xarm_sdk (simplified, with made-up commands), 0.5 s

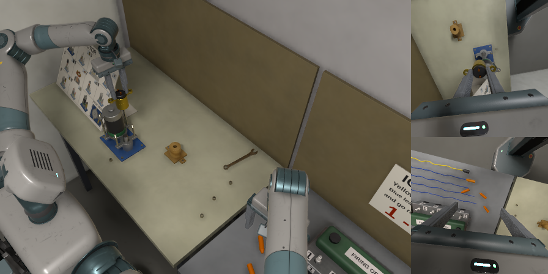R 423 -429 317, 0 0 -100, 0 100 0, 128. L 510 329 292, 1 1 -100, -99 13 -1, 39. Base. Camera 11 -585 1202, 47 45 -76, 69 -72 1
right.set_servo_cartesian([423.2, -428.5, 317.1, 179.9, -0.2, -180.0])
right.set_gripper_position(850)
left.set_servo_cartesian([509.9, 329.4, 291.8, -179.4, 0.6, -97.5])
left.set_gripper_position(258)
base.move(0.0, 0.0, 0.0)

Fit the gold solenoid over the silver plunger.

right.set_servo_cartesian([423.6, -428.2, 317.0, 179.9, -0.1, -180.0])
left.set_servo_cartesian([482.0, 314.4, 179.6, -180.0, 0.3, -94.0])
left.set_gripper_position(0)
base.move(0.0, -0.1, 0.0)
